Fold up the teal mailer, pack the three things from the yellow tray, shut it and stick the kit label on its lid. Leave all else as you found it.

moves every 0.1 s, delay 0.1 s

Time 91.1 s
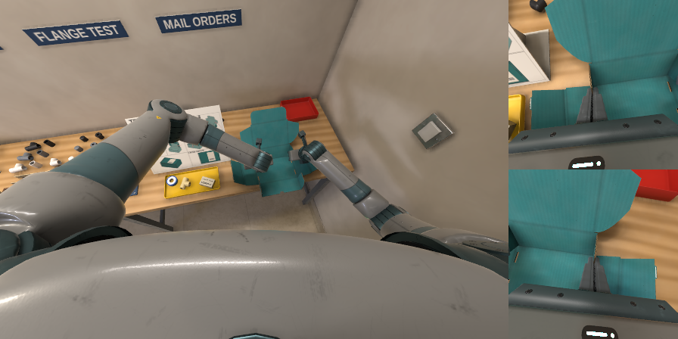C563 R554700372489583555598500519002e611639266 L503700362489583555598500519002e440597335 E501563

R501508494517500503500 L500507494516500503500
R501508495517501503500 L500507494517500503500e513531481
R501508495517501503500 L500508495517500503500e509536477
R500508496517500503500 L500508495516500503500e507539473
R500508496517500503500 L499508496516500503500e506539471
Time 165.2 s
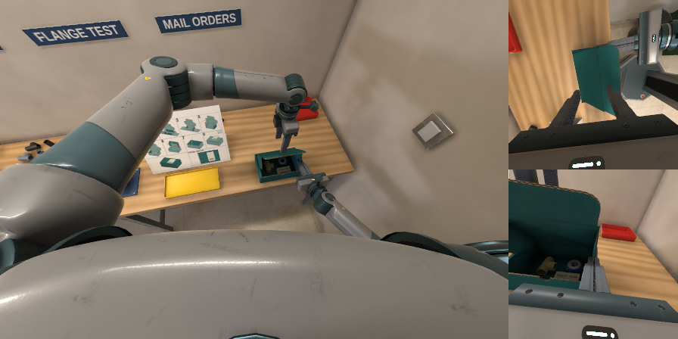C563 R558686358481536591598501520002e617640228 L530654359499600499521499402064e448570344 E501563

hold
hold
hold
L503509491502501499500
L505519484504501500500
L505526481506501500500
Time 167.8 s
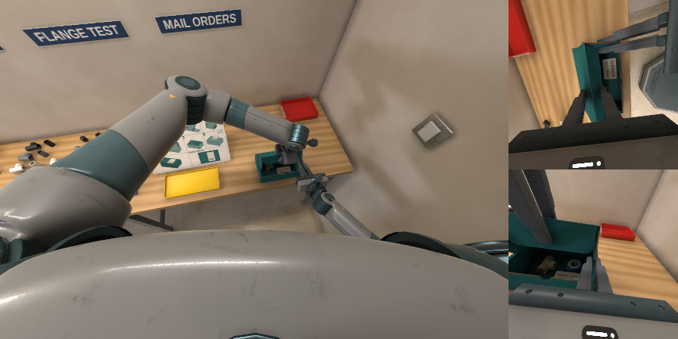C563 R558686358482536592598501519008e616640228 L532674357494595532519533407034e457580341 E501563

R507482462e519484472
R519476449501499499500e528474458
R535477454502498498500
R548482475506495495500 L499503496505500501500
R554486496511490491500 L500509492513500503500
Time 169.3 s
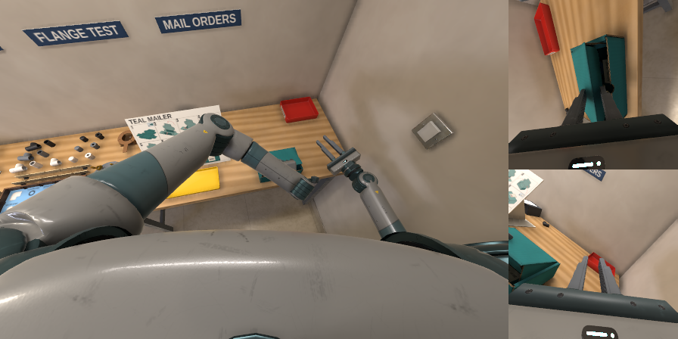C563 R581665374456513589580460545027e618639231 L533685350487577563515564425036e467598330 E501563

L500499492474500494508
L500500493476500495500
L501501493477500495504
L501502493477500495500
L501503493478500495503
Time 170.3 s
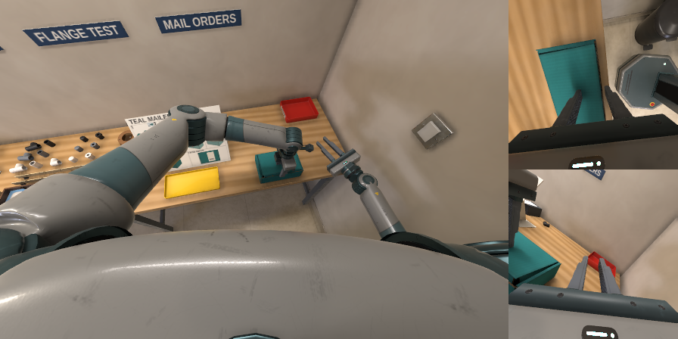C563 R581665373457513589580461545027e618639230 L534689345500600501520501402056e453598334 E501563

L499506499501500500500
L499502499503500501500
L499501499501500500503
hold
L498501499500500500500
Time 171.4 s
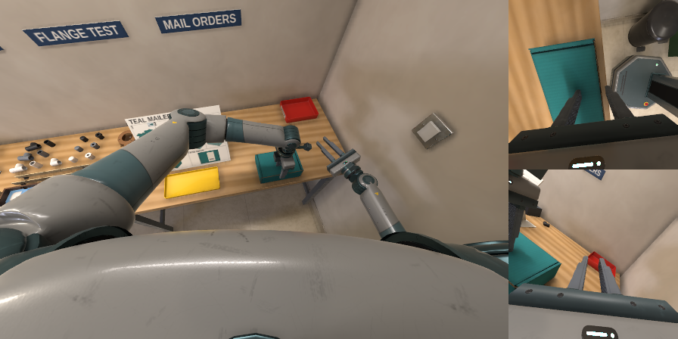C563 R581665373457513589580461545027e618639230 L534691345501600500520500402059e453599333 E501563

L493456495500501500494e487476513
L481447486500504496500e465473515
L467457474500508491474e442482509
L455471465500512487500
L451479460500514485480
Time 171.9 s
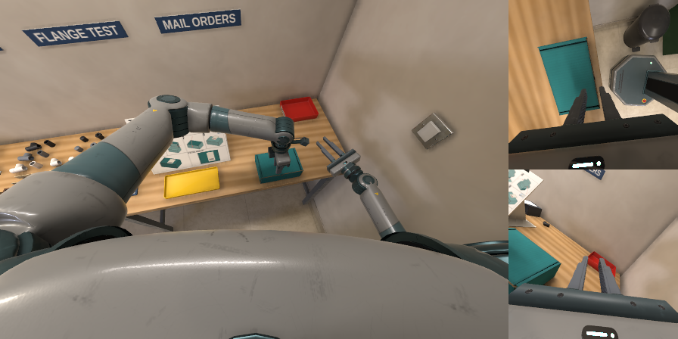C563 R581665373457513589580461545027e618639230 L525674338509600501512499401031e434590338 E501563

L449484458500514484500
L450486457500514484489
L450487457500515484500
L452487460500514484500
L466491472500510489500
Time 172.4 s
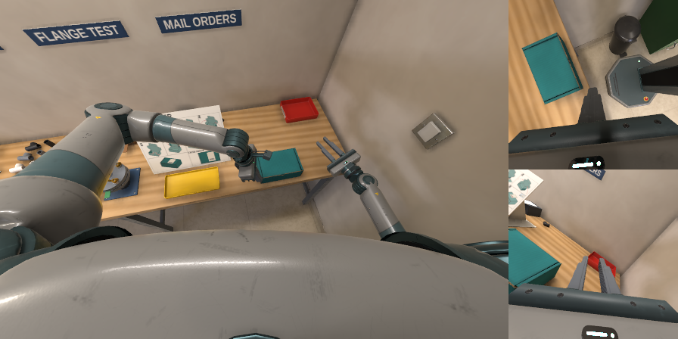C563 R581665373457513589580461545027e618639230 L503667320533594497490500400000e397590327 E501563

L483495485
L496499495
L501500499
hold
hold
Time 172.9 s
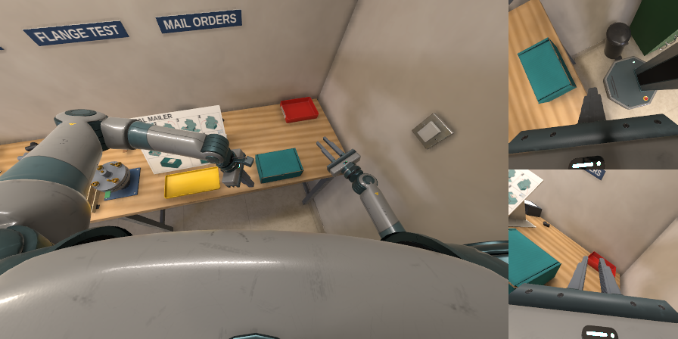C563 R581665373457514589580461545027e618639230 L499666316538593495486500401000e390590323 E501563

hold
B503500502
B510500510
B521500520
B532501531
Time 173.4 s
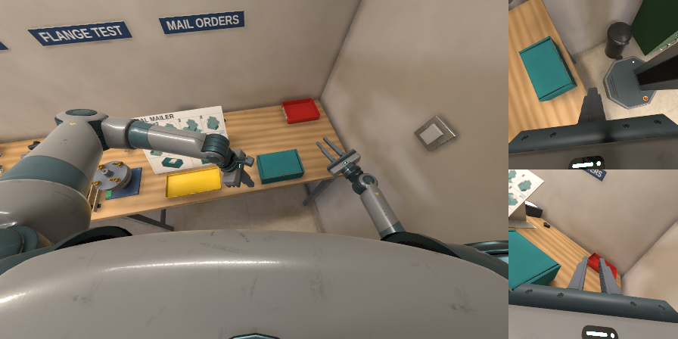C562 R581665375457513589580461545027e618640230 L499666318537593496486501401000e392590326 E501563

B542502539
B549502546
B553502550
B554503553
B553503552
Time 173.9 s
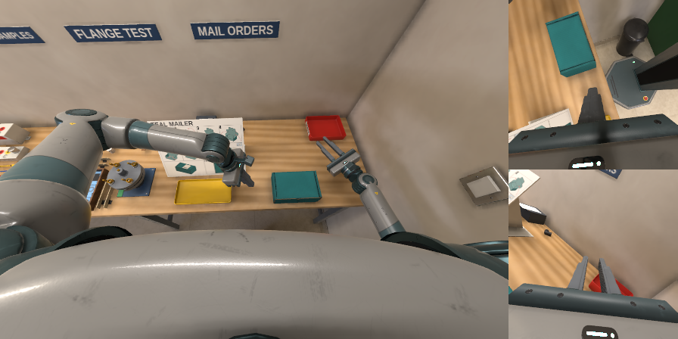C563 R581666373457514589580461545027e618639230 L499667317537593495486500401000e390590323 E501563

B550503549
B545502544
B538502537
B529501528
B518500518
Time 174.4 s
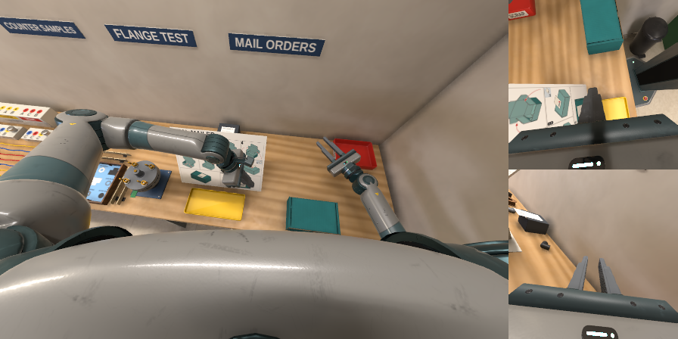C563 R581665372457514589580461545027e619639226 L499667315538593495486500401000e391590322 E501563

hold
hold
hold
hold
hold
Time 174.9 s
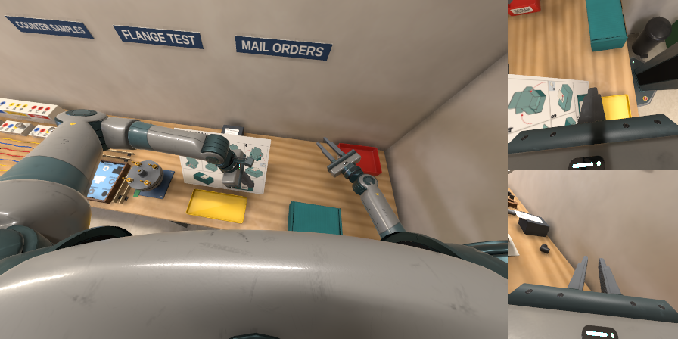C562 R581665374457513589580461545027e618639231 L499666317537593495486501401000e390590325 E501563

hold
hold
hold
hold
hold
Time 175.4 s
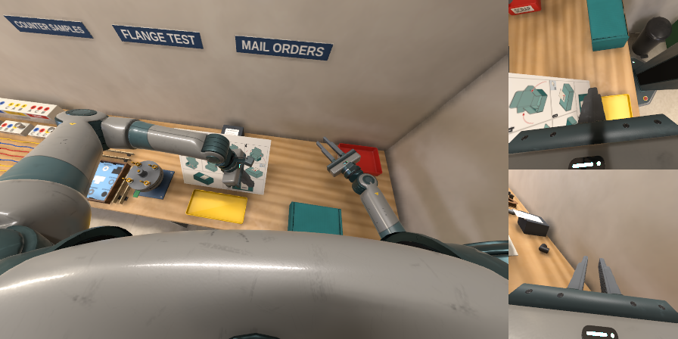C563 R581665373457513589580461545027e618639230 L499666316537593495486500401000e391590324 E501563

hold
hold
R484503500508492494500
R469506500516484488500
R457508501522478484500
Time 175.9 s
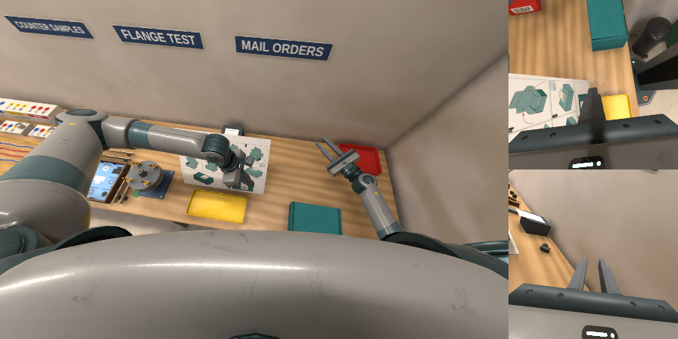C563 R577667374450510586574453548027e611644232 L499666317537593495486500401000e390590324 E501563

R455507502524477483500
R455508502524477483500
R455509501523477483500
R455508501523476482500
R456508500523476482500
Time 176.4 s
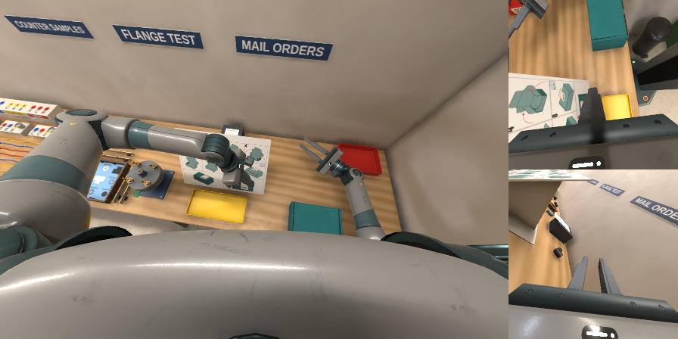C563 R557671375423498564540420545027e599648250 L499666316537593495486500401000e391590324 E501563

R456508501523476482500
R456508501523477482500
R455507502523477482500
R455507503523477482500
R453507504521478484500
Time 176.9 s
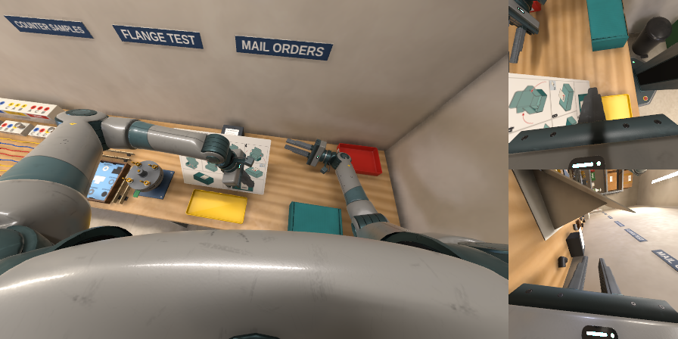C563 R535675376405505530500401516027e596644273 L499666316537593495486500401000e391590323 E501563

R450508504518481486500
R441509505511488490500e468493535
R432509507e459499524
R426508509e453501519
R424508510e451499521
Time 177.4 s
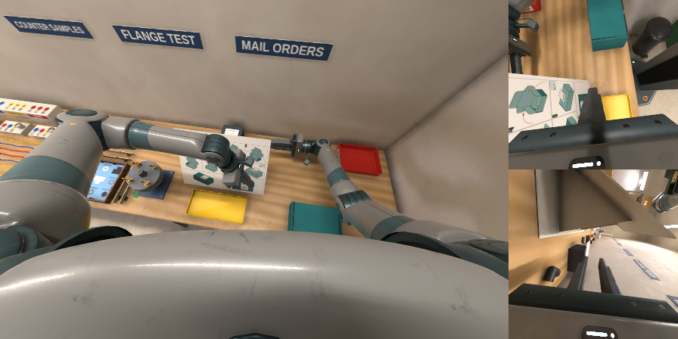C563 R510679379402512517488401502027e582641287 L499667316537593495486500401000e391590323 E501563

R425508511500500500500e450495523
R429507511e451491524
R451505507
hold
hold
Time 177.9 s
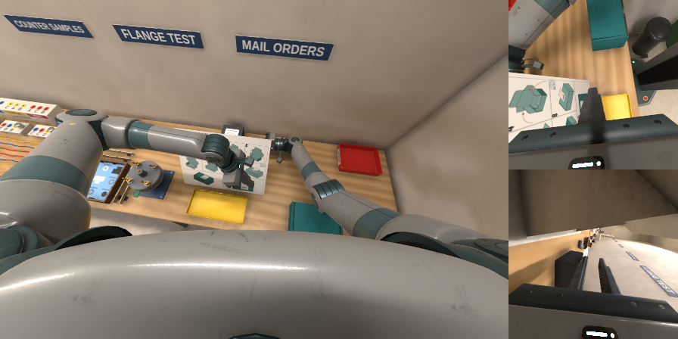C563 R485682383402512517488401502027e565639294 L500666316538593495486500401000e392590323 E501563

hold
hold
hold
hold
R501499499
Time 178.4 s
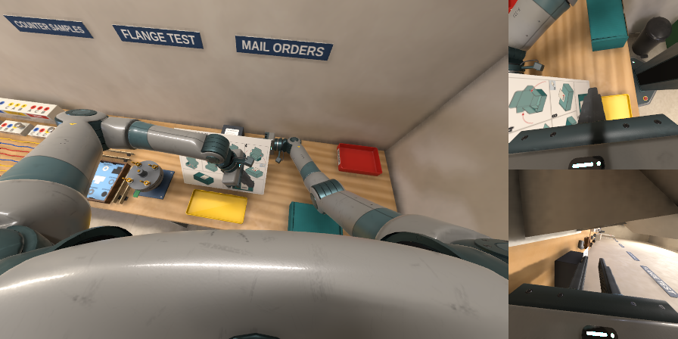C563 R484682383402512517488401502027e565639294 L500666316538593495486500401000e391590323 E501563

R502498499
R502498499
hold
hold
hold
R496507500
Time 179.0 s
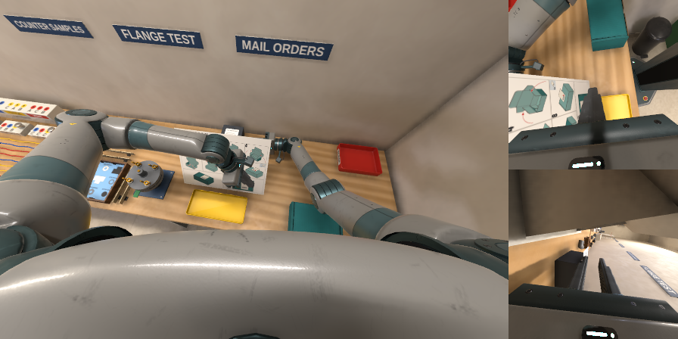C563 R485682383402512517488401503027e565639294 L500666316538593495486500401000e391590323 E501563

R491515500
R484517501
R479513501
R476507502
R475504503
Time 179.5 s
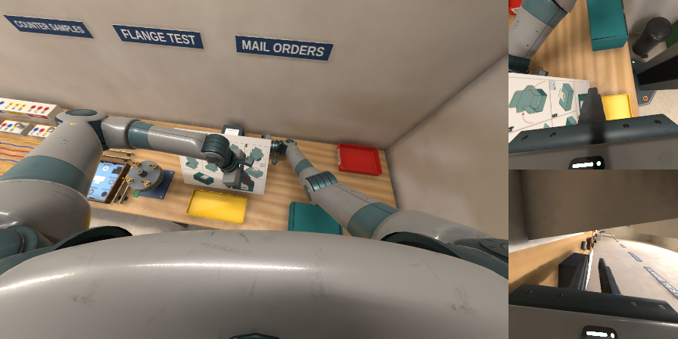C563 R477688384402512517489401502027e557634301 L500666316538593495486500401000e391590323 E501563

R476502503
R477501503e472466534
R482500500e476467531
Re485476521
hold
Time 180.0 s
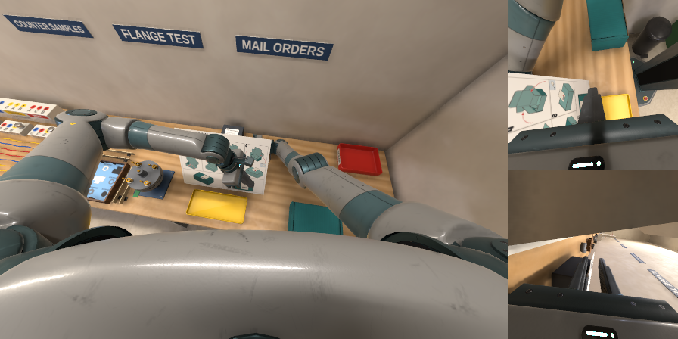C563 R469689386402512518488401502027e547622313 L500666316538593495486500401000e391590323 E501563

R501497497
hold
R501497497500500500474
hold
hold
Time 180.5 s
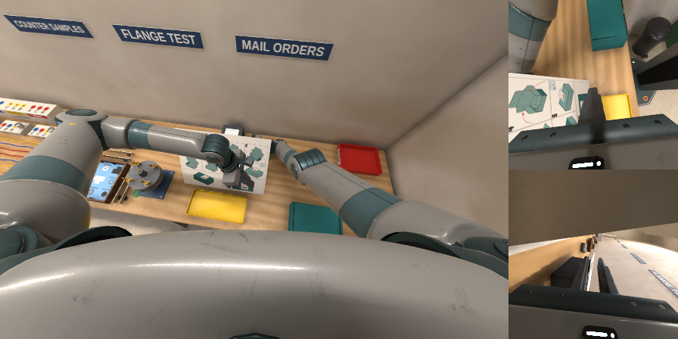C563 R469690386402513518488401503001e547622313 L500666316538593495486500401000e391590323 E501563

hold
R501496497
hold
hold
R502496498e504507493
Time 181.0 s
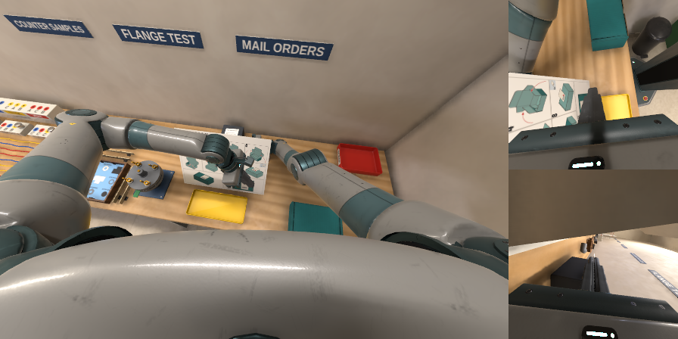C563 R469689386402512517488401503000e547622313 L500666316538593495486500401000e391590323 E501563

R502494497e509520481
R502492496e512526474
R501490496501500500500e512521477
R502487495e512517481
R503484495e514515481
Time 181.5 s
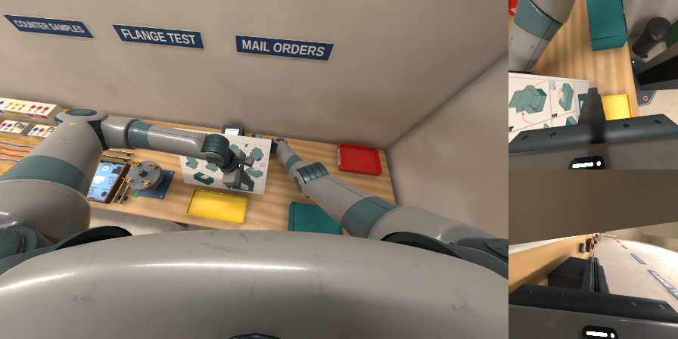C563 R469686385402513517488401502000e552631304 L500666316538593495486500401000e391590323 E501563

R505481494e515515481
R506480494e514512483
R505484494
R503490496
hold
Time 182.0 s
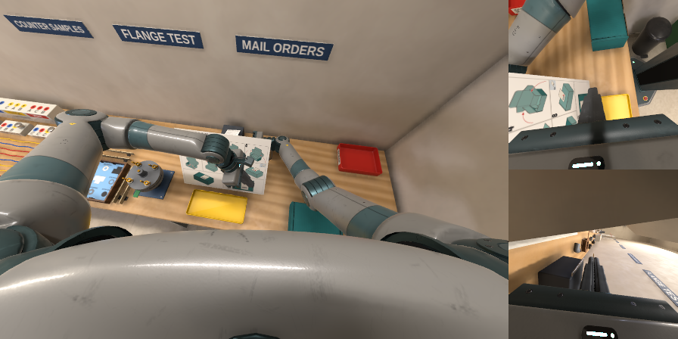C563 R470680383402512517488401502000e558638296 L500666316538593495486500401000e391590323 E501563

hold
R505498499
R527497495
R553495491
R572495487
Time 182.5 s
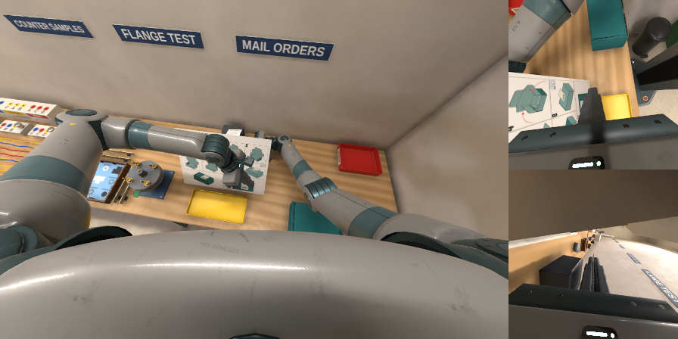C563 R478680382402513517488401502000e564639293 L500666316538592495486500401000e392590323 E501563

R577493486
R576494486
R575494487
R574495487e542497486
R575494486e540495488
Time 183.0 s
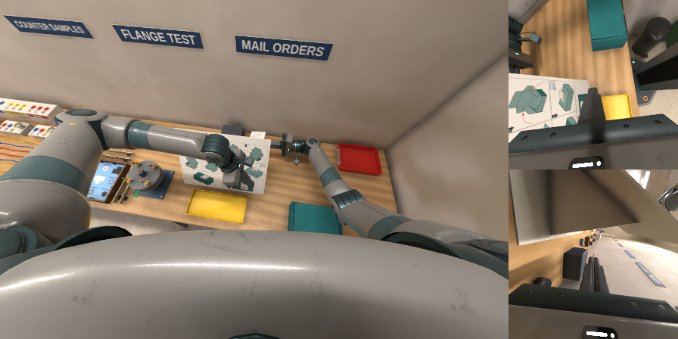C563 R512677377402513518488401502000e586641285 L500666316538593495486500401000e391590323 E501563

R575494486e538493490
R575493486
R574494483498500501500
R573494479497500502500
R569493471496500503500
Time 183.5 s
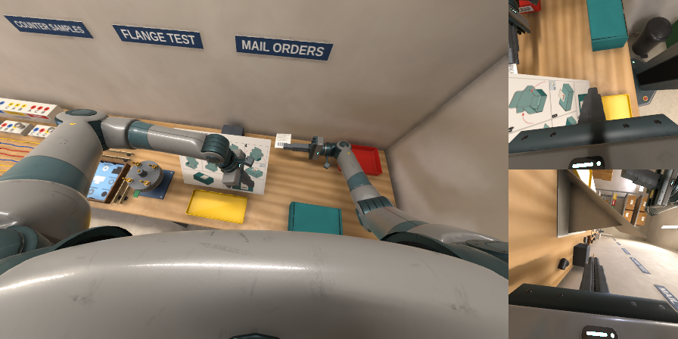C563 R548675369402512518489401504000e604638278 L499666316537593495486500401000e391590323 E501563

R564492463496500503500
R557491452496500503500
R551489445496500503500e532497454
R543490438496500503500
R537490434496500503500 L503500497
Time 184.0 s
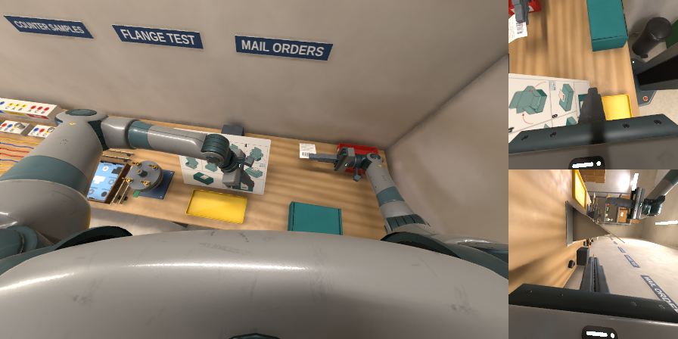C563 R572671347402509518493401511000e620636260 L499666316537593495486500401000e390590323 E501563

R529492430496500504500 L523502492
R523493427496499504500 L546505484
R515496425495499504500 L563507479
R508498424496499504500e509490436 L569508477
R498500423496500503500e503490434 L569507478500501500500
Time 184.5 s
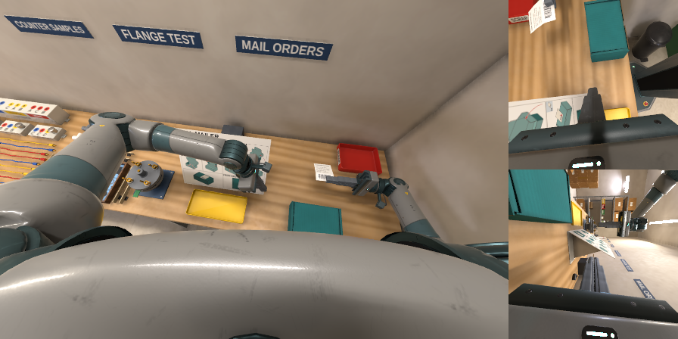C563 R581670318402506517497402517000e630631230 L519669310537593495486500401000e410598329 E501563

R491502423496500503500e498489435 L567507477
R486504424e496487438 L566507477
R485507426e493487443 L567508477
R485517432e488492454 L568507478
R488527442 L568508478
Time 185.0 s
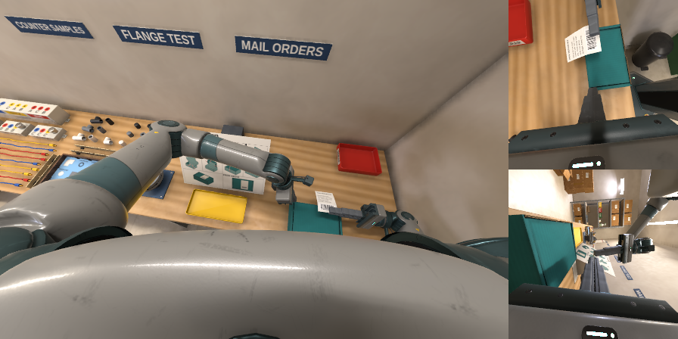C563 R575674283402504518499402521000e627626203 L552673300537593494485500401000e443607329 E501563

R491526461 L567510480
R495520478 L565516482
R497513490 L554529487
R497510493 L540540491e540514477
R498506495 L522535495e522511484
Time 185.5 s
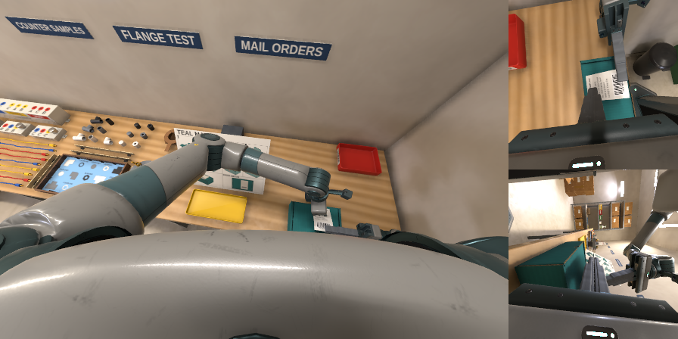C563 R573682274402504517500402521000e623627198 L577685294537593494485500401000e469614320 E501563

L508521498501501499500e510507491
L500510500
L498506500
L498504499
hold
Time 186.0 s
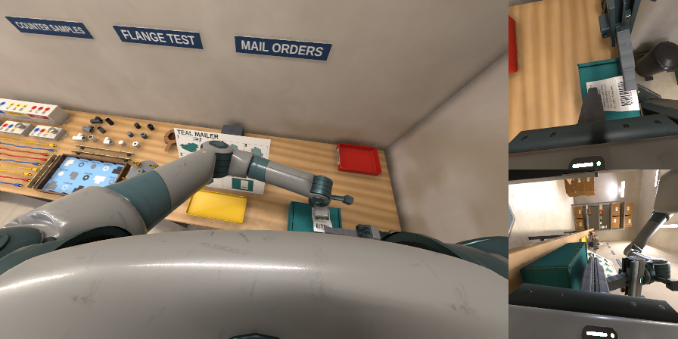C563 R574683274402504517500402521000e623627198 L578689294537593494484500401000e471616318 E501563

hold
L499505500
R499498499500499500510 L499508500
R499498499500499500507
R499497495 L498506500
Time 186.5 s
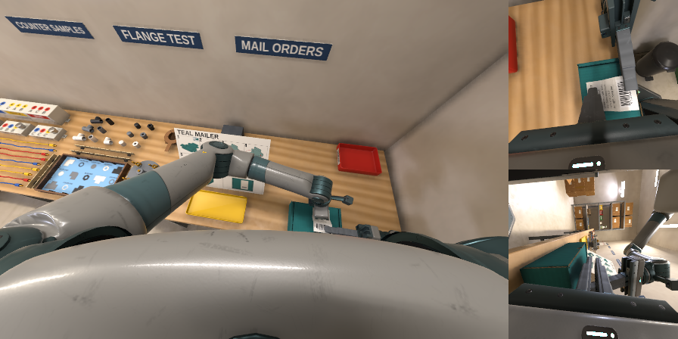C563 R574683275402504517499402521005e624627199 L579689294538592494484500401000e472616318 E501563

R496496478500500500505
R493492458
R494482449
R498472456501500500508 L497503501
R502463468 L497491499500499501500
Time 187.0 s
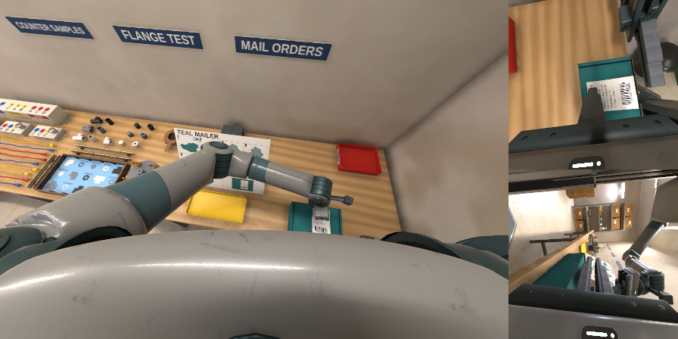C562 R572676259402505517499402521017e624619187 L579689294538592494484501401000e472616318 E501563

R504462477500500501503 L496478494500499501510
R502477489 L495476482500500500507
R499495499e498501500 L494484470500500500519
R498504503 L493494463
L494499466500500500516
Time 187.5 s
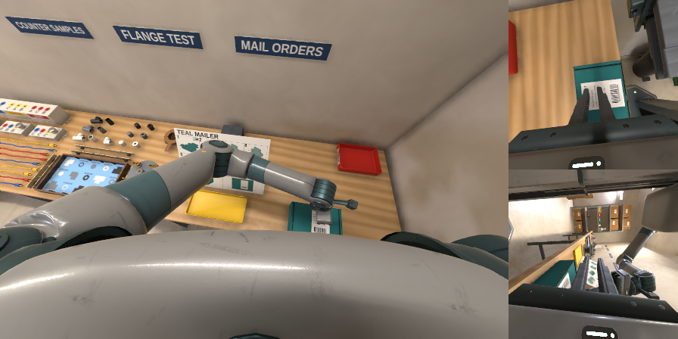C563 R573670256402504517500402521020e625613180 L577683284537593494485500401033e472616317 E501563

L495513477
L497525489499500500507
L498524498
L499515502
L499508501500500500500
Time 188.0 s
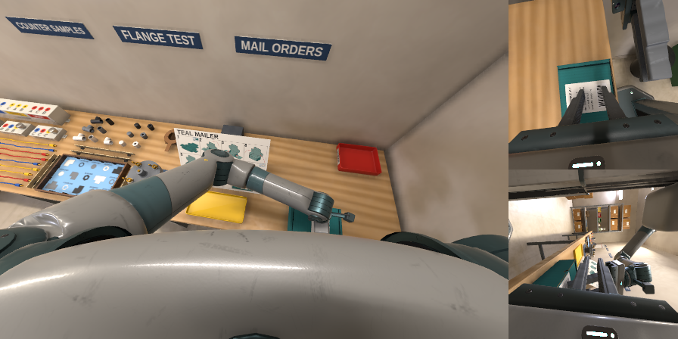C563 R573670256402504517500402521020e625613180 L576690280537593494485499401042e471621313 E501563

L499510501
hold
L499508501
Le502500501
hold
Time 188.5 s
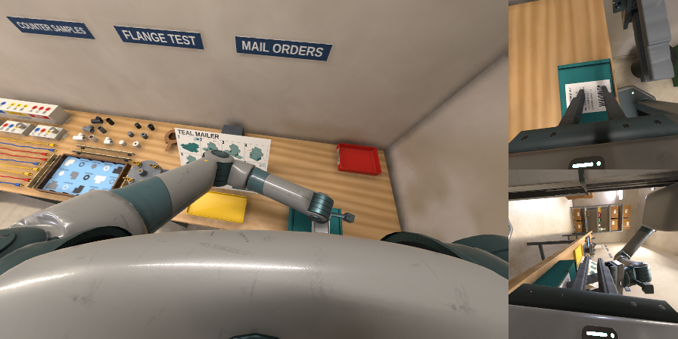C562 R574670256402504517500402521020e625613181 L576690280537593495485501401042e472621314 E501563

hold
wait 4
R499500501
hold
hold
R499500500
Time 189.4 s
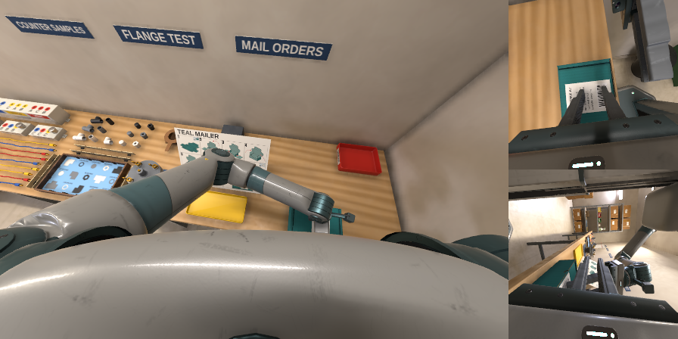C562 R573670256402504517500402521020e625613181 L576690280537593495485501401042e472620314 E501563

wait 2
R501497500 L498488501
R502494499 L495469501
R503491499 L485455502
R503491498500500500513 L471454502500500500510
R502491498 L458463502
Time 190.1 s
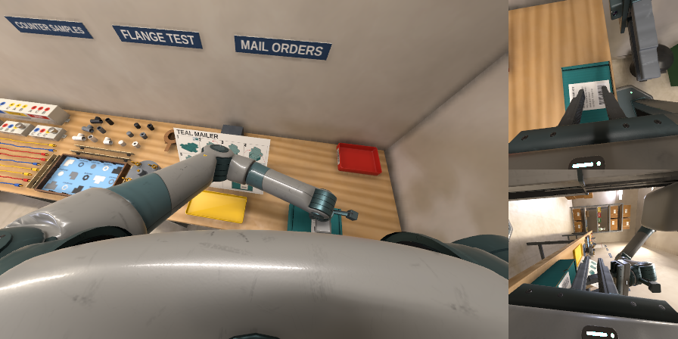C563 R573668256402504517500402521021e625612179 L573680281537593494485500401042e468616319 E501563

R502491498501500500512 L451470503500500500511
R503491498 L447477504e458488519
R504491498500500500513 L446479504500501500510
R505491498 L446480504
R505490498500500500512 L446479504500500501507
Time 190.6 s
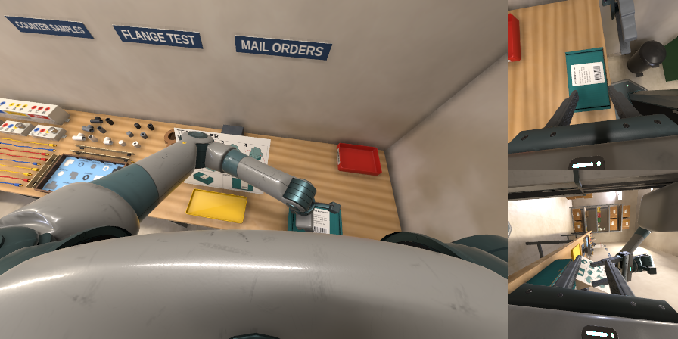C563 R576664255402504517500402521058e627609178 L552667283537593494485500401073e449611327 E501563

R506486498 L446479504
R507483498500500500510 L449480504
R506486498 L464487502
hold
L495499499
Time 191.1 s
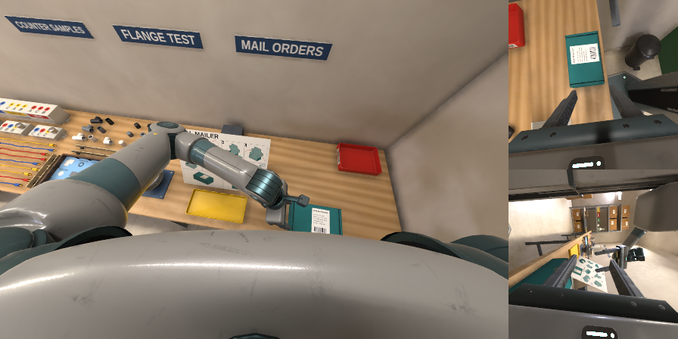C563 R579659255402504517500402521080e630605177 L531659284537593494485500401080e433606330 E501563

hold
hold
hold
hold
hold
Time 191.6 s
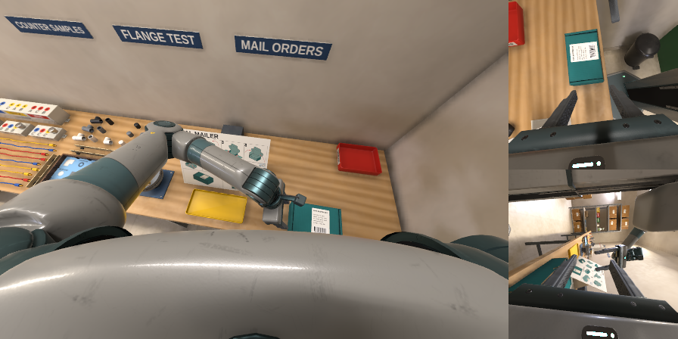C563 R579659255402504517500402521080e630605177 L531659284536593494485500401080e433606330 E501563

hold
R499499498
L499500499
hold
hold
hold
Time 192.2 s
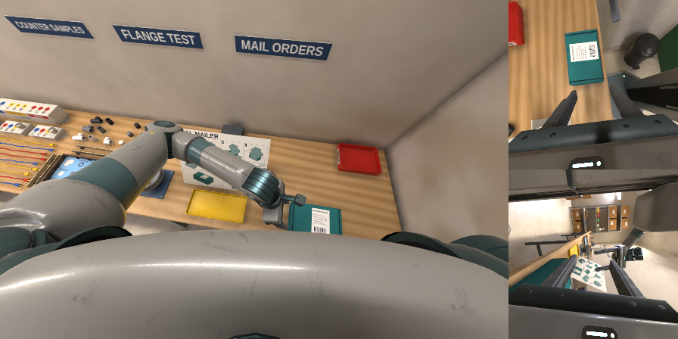C563 R579659255402504517500402521080e630605177 L531659284536593494485500401080e433606330 E501563

hold
hold
hold
hold
hold
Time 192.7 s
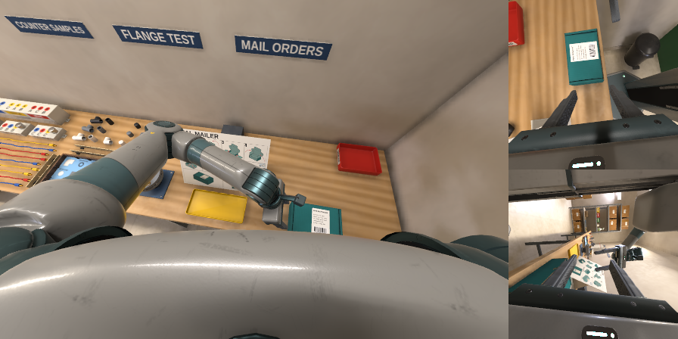C563 R579659254402504517500402521080e630605177 L531659284536593494485500401080e433606330 E501563

done
